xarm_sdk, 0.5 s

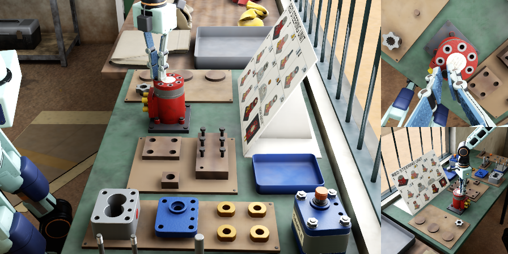R 460 63 969, 0 0 -100, 69 -73 0, 12. Base. Camera 314 -1095 1527, 16 83 -53, 98 -21 -2
arm.set_servo_cartesian([459.8, 63.0, 969.0, -180.0, 0.2, 43.5])
arm.set_gripper_position(74)
base.move(0.0, 0.0, 0.0)

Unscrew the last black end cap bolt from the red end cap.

arm.set_servo_cartesian([458.3, 64.2, 969.1, -179.6, 0.0, 67.2])
arm.set_gripper_position(46)
base.move(-0.1, 0.1, 0.0)
